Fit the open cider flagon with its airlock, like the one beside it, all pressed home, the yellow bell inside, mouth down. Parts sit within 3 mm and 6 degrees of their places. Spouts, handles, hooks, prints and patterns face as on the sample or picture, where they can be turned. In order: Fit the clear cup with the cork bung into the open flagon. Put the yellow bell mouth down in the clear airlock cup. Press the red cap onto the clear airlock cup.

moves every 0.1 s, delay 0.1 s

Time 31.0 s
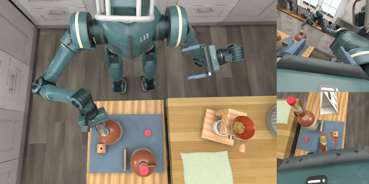C578 R455700241521576439406500467021e385699297 L547672314402507481480483596110e593739350

hold
R500500500
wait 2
R500500500500500500527
hold
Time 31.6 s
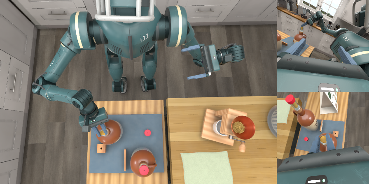C578 R455702241521576439406500467021e384699297 L547672314402507481480483596110e593739350

hold
hold
hold
hold
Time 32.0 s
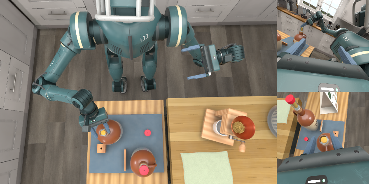C578 R455702241521576439406500467048e384699297 L547672314402507481480483596110e593739350

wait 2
R512492500500499500507
R526487500
R539498501501498500500
R545513502501497500500
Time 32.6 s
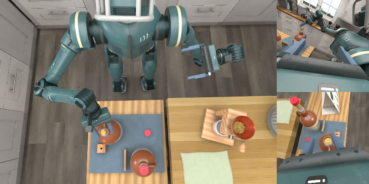C578 R460699241522576439406500466055e389698293 L547672314402507481480483596110e593739350

R544525502500497500500
R540533502499497500500
R536539502500497499500
R533541502500497499500
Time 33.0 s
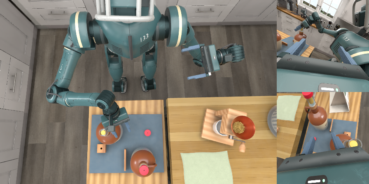C578 R480709241524577440407500462055e402702288 L547672314402507481480483596110e593739350

R531543501500497500500
R529544501500497500500
R527545500500497499500
R525546499500497499500
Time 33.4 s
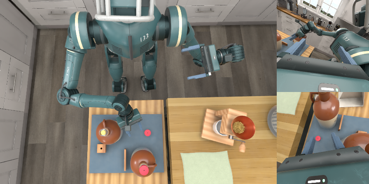C578 R494728242527577442409500458055e410711288 L547672314402507481480483596110e593739350

R523547497500497500500
R522547496500497500500
R520546495500497499500
R516543494500497499500
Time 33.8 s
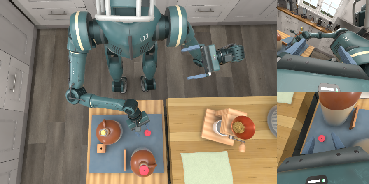C578 R504749241529577443411500454055e417720292 L547672314402507481480483596110e593739350

R511534494
R506522495
R502511496
hold
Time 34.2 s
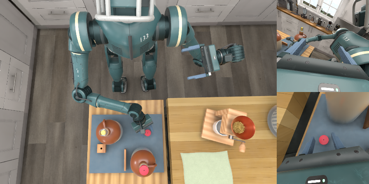C578 R509765238531577444412500452055e422725294 L547672314402507481480483596110e593739350

hold
hold
R500500500
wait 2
R502511501500500500497
R504521501
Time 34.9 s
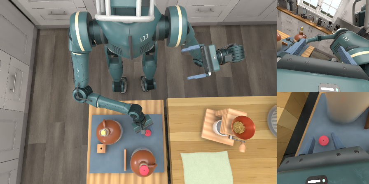C578 R510766238531577444412500452055e422726294 L547672314402507481480483596110e593739350

R503522500
R501516499
R500509500
hold
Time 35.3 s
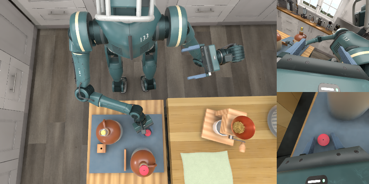C578 R511774238531577444412500452052e424729297 L547672314402507481480482596110e593739350

hold
R499500500500500500460
R499500500500500500460
R500500500500500500460
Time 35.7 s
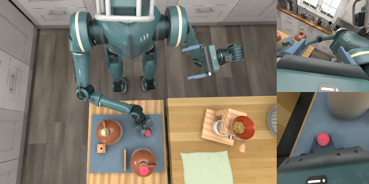C578 R510775238531577444412500452045e424729297 L547672314402507481480483596110e593739350

R500500500500500500460
hold
R500500500
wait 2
R499486500
R497471501
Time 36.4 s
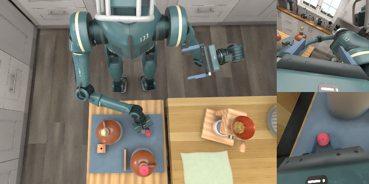C578 R510774238531577444412500452040e424729297 L547672314402507481480483596110e593739350

R492460501
R486455501500500501500
R483453501e484479489
R481454501
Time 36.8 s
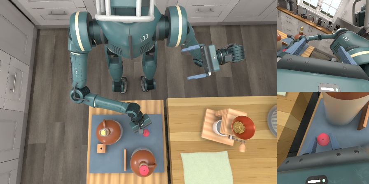C578 R506756239531576444412500452040e420724293 L547672314402507481480483596110e593739350

R479454500500501500500
R478455500500503500500
R476456501500504500500
R474457501500504501500
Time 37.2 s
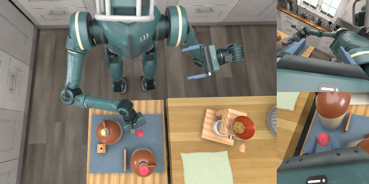C578 R497735239530576443411500454040e412715290 L547672314402507481480483596110e592739350

R472457501500504501500
R471459501500504500500
R470460501500504500500
R468461501500504500500
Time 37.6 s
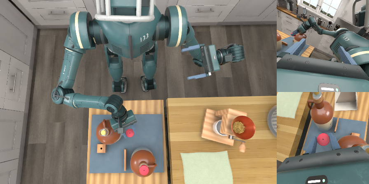C578 R484716239526576441408500460040e405706288 L547672314402507481480483596110e592739350

R464464501500504501500
R461469501500504501500
R459478501500504500500
R460487501500503500500
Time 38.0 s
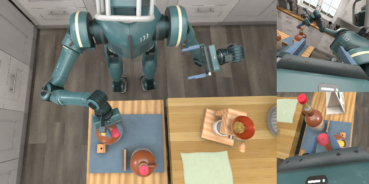C578 R468701240522576439406500465040e396698289 L547672314402507481480483596110e592739350

R468497501
R479504501
R490504500
R497502500
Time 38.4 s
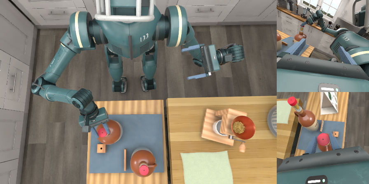C578 R455700241521576439406500467040e385697296 L547672314402507481480483596110e592739350

hold
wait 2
R501502500
R501505500
R500505500
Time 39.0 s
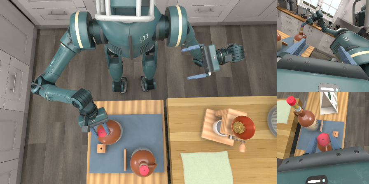C578 R455700241521576439406500467040e384698296 L547672314402507481480483596110e592739350

R499504500
R500504500
R500504500
hold
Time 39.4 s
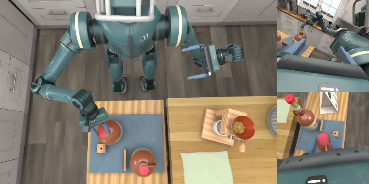C578 R455702241521576439406500467040e384699297 L547672314402507481480483596110e592739350

hold
hold
R500504500
R500507500
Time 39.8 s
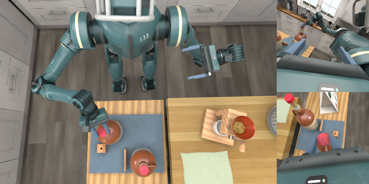C578 R455703241521576439406500467040e384699297 L547672314402507481480483596110e592739350

R500509500
R500513500
hold
hold
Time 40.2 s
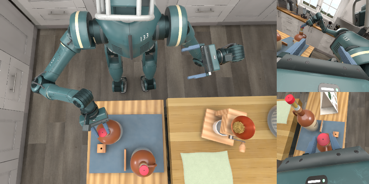C578 R455703241522575437405500467040e383700298 L547672315402507481480483596110e592739350

hold
R500515500
R500518499
hold
hold
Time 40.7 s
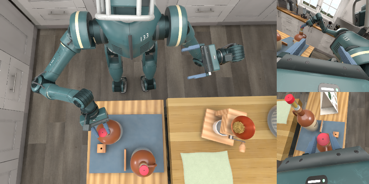C578 R455704241522574437406500467041e383701299 L547672315402507481480483596110e592739350

R500513500
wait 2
R500509500
R500505500
R500502500
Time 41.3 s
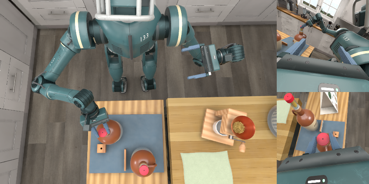C578 R455705241522575437406500467040e383701299 L547672315402507481480483596110e592739350

R500499500
hold
hold
R500499500500501500512
R500500500
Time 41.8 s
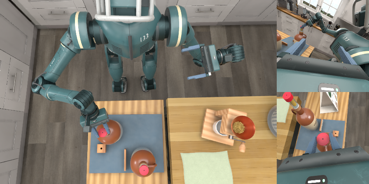C578 R455705241521576439406500467040e383700298 L547672314402507481480482596110e593739350

R500500500500500500500
hold
hold
hold
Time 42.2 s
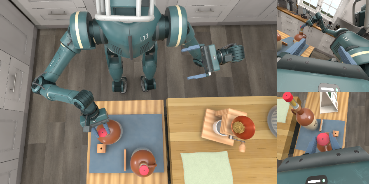C578 R455705241521576439405500467041e383700298 L547672314402507481480483596110e592739350

hold
hold
R497488505500500500528
R492475510
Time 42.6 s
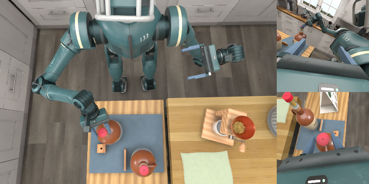C578 R455705240521576439405500468052e383700298 L547672314402507481480483596110e592739350

R480470513
R468472514
R460478511
R457486508
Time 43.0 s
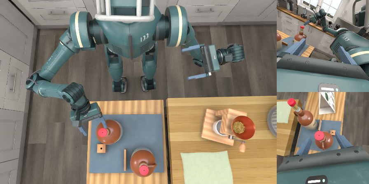C578 R447692246521576439405500468080e378694301 L547672314402507481480482596110e592739350

R462491506
R471494505
R485497502
R495499500
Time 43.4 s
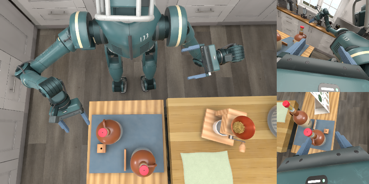C578 R430687249522576439406500467080e367692312 L547672314402507481480483596110e592739350

hold
hold
R500500500500500501500
hold
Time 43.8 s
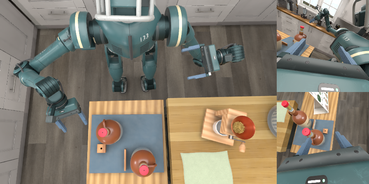C578 R429687249521576439405500467080e367691313 L547672314402507481480483596110e592739350

hold
hold
hold
hold
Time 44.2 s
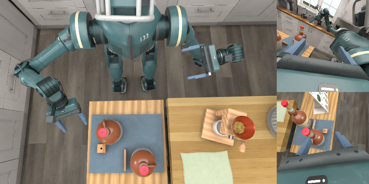C578 R429687249521576439406500467080e367691313 L547672314402507481480483596110e592739350

hold
hold
hold
hold
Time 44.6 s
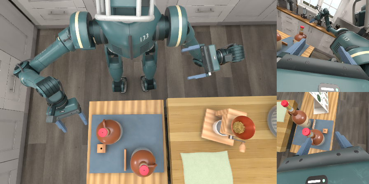C578 R429687249521576439406500467080e367691313 L547672314402507481480483596110e592739350

done
